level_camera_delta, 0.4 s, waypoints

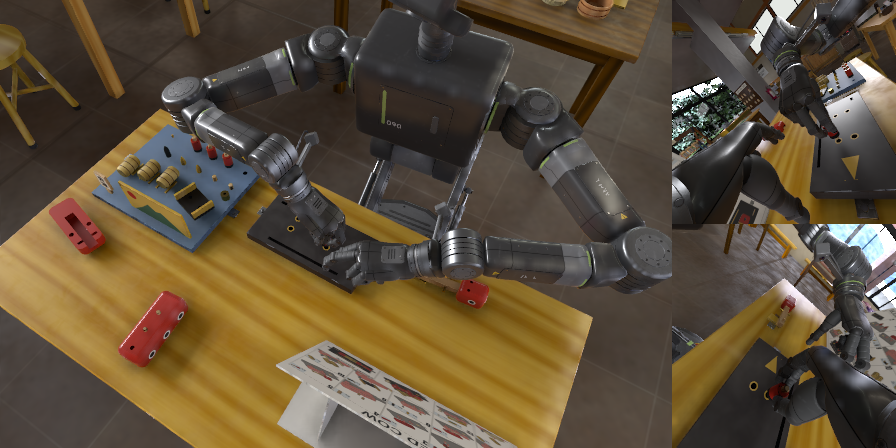R -12 846 530, -1 100 -1, 86 0 -52, 14, tips 15 32 124, 24 60 125, 6 61 125, -10 43 56, -22 42 51. L 48 820 430, -43 90 5, 90 43 -10, 96, tips 15 12 123, 23 -106 124, 6 -106 125, -10 -40 66, -21 -39 60. Base. Camera 900, 1 83 55, 100 -1 0

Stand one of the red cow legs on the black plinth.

R501504501497499500486t501515495i498492497m500492497r499500500l501499500 L500500500500500500500t500500500i499500500m500500500r500500500l500500500
